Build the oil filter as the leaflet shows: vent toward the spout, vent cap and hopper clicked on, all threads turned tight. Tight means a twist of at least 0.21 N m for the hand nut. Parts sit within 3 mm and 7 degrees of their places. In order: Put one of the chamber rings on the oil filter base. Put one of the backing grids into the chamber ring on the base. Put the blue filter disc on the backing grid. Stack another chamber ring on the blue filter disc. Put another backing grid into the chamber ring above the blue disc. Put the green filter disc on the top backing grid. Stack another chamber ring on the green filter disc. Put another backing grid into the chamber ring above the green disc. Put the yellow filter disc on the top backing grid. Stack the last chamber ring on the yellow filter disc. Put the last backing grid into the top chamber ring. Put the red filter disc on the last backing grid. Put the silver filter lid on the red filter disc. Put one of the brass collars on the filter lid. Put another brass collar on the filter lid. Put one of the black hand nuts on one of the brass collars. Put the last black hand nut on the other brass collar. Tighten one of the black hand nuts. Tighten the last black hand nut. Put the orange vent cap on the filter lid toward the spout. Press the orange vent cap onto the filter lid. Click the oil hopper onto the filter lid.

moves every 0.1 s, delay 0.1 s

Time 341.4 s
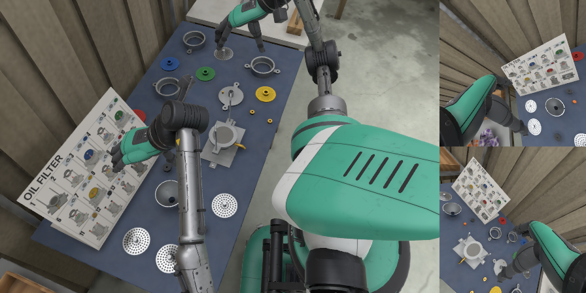C559 R512654426500600500401500513096t515488623i521606624m504606625r487607622l472604602e576677438 L457657340500600501599500486096t515512623i521394624m504394625r487393622l472396602e494637256

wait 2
Ri501500500r500489501l500498501
Ri502500500m501500500r500458494l502476507
Rm502500500r502436467l506446496
Rm502500500r503448447l507438468
Ri501500500r502476456l504462454
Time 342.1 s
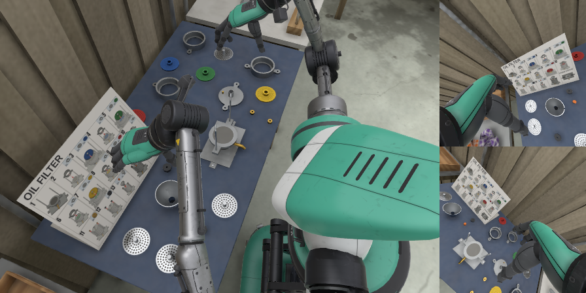C559 R512654426500600500401500513096t515488623i523605624m505606625r488564614l474578609e576677438 L457657340500600501599500486096t515512623i521394624m504394625r487393622l472396602e494637256

Rl502488462
Rl500500484
Rr500501495l501500495
Rr500500498
